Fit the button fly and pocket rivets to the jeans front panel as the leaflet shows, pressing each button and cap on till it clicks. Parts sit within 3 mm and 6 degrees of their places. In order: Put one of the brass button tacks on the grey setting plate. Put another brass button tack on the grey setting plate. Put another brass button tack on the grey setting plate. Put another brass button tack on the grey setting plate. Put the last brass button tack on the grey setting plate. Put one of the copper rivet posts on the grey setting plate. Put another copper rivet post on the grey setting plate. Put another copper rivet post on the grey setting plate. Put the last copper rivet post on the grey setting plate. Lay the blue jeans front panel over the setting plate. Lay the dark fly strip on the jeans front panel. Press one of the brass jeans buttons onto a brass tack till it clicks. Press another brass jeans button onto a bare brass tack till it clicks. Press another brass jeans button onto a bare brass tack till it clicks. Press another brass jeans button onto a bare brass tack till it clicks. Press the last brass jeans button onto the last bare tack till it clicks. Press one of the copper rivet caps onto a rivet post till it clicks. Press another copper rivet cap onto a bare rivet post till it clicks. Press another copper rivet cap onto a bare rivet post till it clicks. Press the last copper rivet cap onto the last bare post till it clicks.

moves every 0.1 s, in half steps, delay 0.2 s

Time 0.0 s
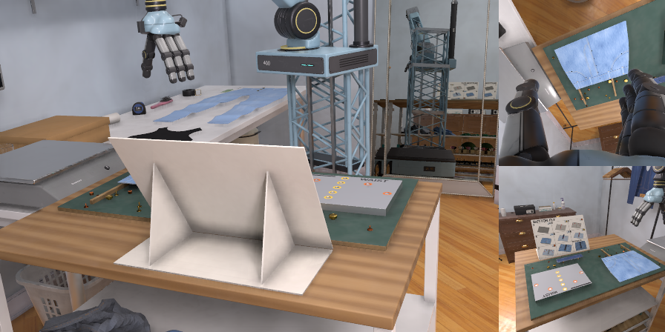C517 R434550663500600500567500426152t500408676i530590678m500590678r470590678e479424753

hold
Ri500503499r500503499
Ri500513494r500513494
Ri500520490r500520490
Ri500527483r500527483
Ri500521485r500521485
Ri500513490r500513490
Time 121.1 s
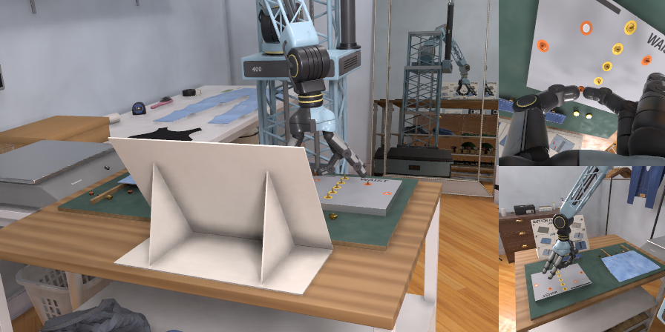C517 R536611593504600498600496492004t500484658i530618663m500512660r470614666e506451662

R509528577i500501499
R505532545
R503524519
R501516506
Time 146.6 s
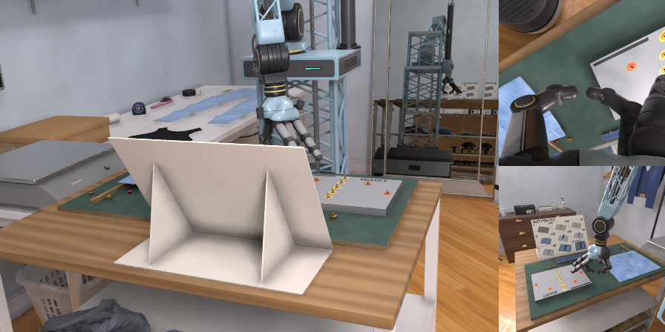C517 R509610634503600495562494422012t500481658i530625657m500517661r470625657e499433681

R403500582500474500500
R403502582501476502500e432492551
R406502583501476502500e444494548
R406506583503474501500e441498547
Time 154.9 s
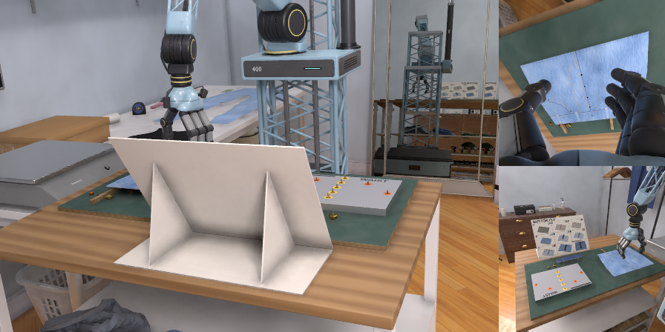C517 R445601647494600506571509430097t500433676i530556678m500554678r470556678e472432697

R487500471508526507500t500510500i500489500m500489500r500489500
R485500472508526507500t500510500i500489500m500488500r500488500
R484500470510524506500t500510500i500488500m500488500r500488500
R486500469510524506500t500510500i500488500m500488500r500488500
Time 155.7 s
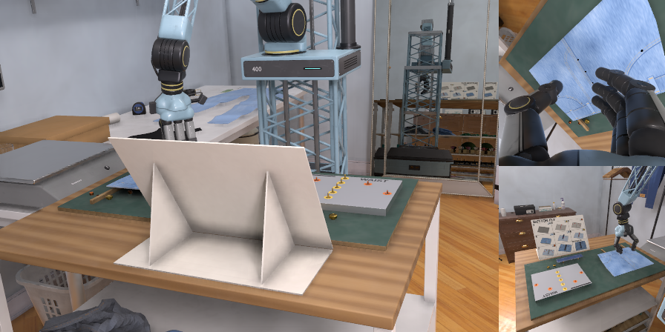C517 R439601635490597523539525411049t500456676i530529679m500528678r470529678e478442681

R482500471511526503500t500502499i500498499m500498499
R484500470511524503500t500501499
R486500469510524502500t500503500m500499500
R484502470510526502500t500505500i500501500m500501500
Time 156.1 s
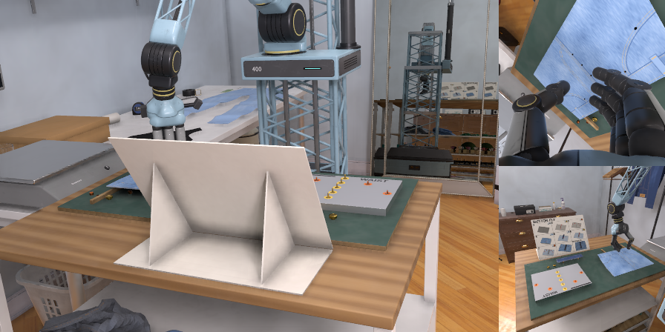C517 R436601629493595532521533408037t500466676i530526678m500526678r470526678e477450674

R482502471510526502500
R482502471512526501500t500501500i500500501m500499500
R484500470512526501500t500501500i500499500m500499500
R482502471511524499500i500501500m500501500
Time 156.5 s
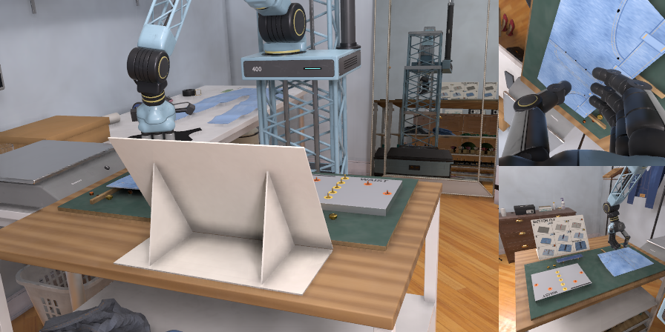C517 R433601623498592540504540408034t500469676i530526678m500527678r470526678e475459668

R483502473511524499500t500502500i500501500m500501500
R482504474511526499500
R483506473511526499500
R483510473510526497500
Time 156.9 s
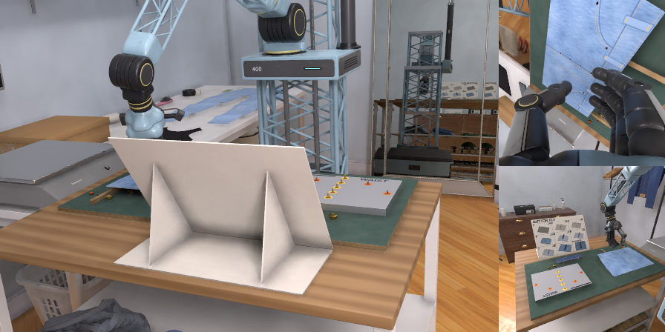C517 R429601617507588547487547413033t500470676i530527678m500527678r470526678e472470663

R484514474512526496500
R483520475511526494500
R483526477509524495500
R489530483505516497500
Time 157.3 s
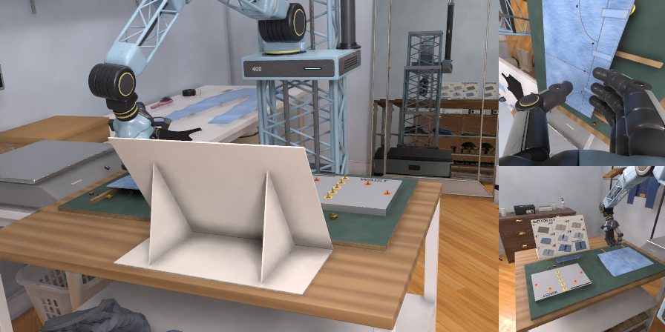C517 R426603611517584551473554421032t500471676i530527678m500527678r470526678e467486659

R494532489
R497524495
R497518499
R497518499
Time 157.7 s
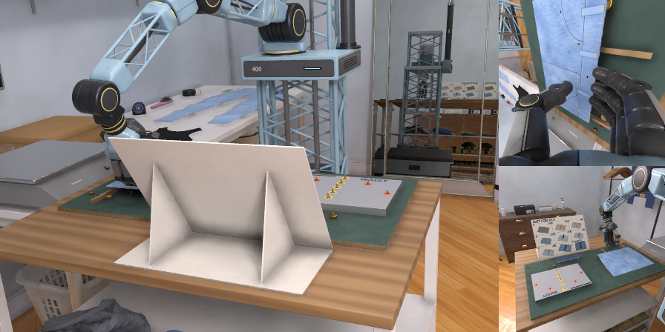C517 R425609608524582552466557425032t500471676i530527678m500527678r470526678e464497657

R500524500
R500522500
R500514500
hold
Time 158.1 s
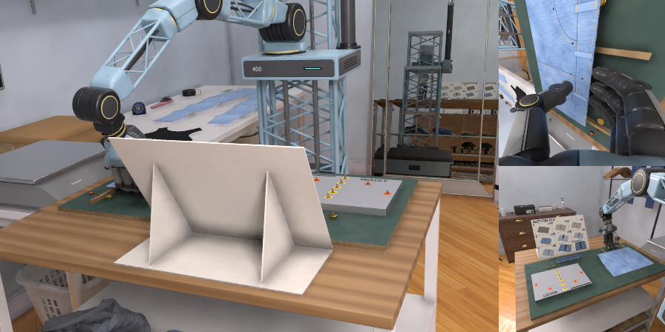C517 R424613608524582552466557425032t500471676i530527678m500527678r470526678e463500656

hold
hold
R501500502
R501504502
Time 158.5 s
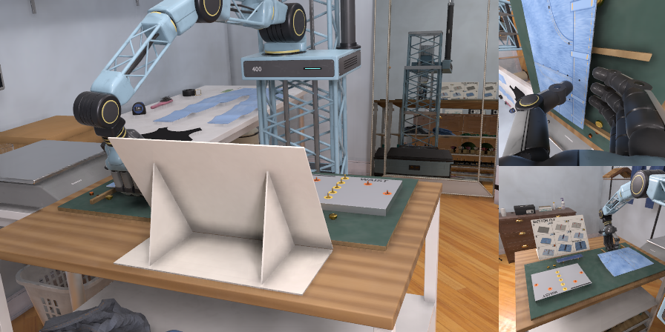C517 R424614608524582552466557425032t500471676i530527678m500527678r470526678e463501656

R501510502
R502512504
R502512504
R502510504
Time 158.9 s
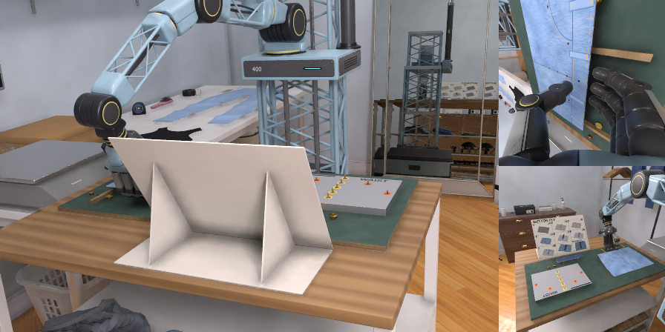C517 R424616608524582552466557425032t500471676i530527678m500527678r470526678e463501656

R502510504
R502508504
R501508502
R500508500
